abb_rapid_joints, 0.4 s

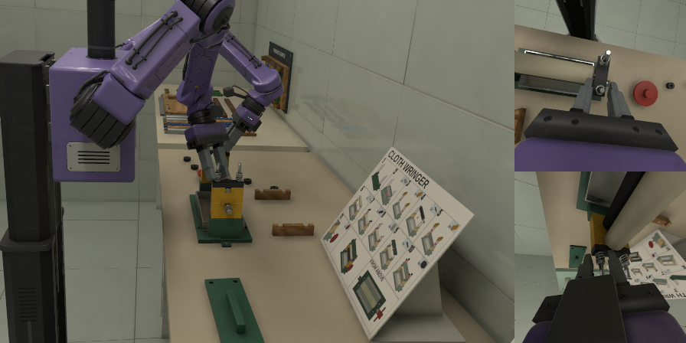R joints 143 0 61 125 -36 -89 6, 322 -62 174, 26 -46 -85, 87 50 0, 30. L joints 133 34 38 107 -6 -100 72, 377 185 175, -52 0 -85, 0 100 0, 30. Torso joints 756. Base. Camera 146 -1285 605, 21 92 -32, 98 -19 8
T_ROB_R: MoveAbsJ [142.5,0.1,60.7,125.3,-36.4,-89.0,6.4], vmax, fine, tool0;
T_ROB_R: g_MoveTo 29.8;
T_ROB_L: MoveAbsJ [133.2,33.7,37.9,107.2,-5.6,-99.8,71.8], vmax, fine, tool0;
T_ROB_L: g_MoveTo 29.8;
Set_torso [755.8];
Set_base [0.0,0.0,0.0];

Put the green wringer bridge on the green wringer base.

T_ROB_R: MoveAbsJ [145.1,-2.8,64.9,117.1,-27.4,-95.4,3.8], vmax, fine, tool0;
T_ROB_L: MoveAbsJ [139.0,35.5,38.3,101.9,-2.9,-107.2,71.9], vmax, fine, tool0;
T_ROB_L: g_MoveTo 38.5;
Set_base [-0.2,0.0,0.0];
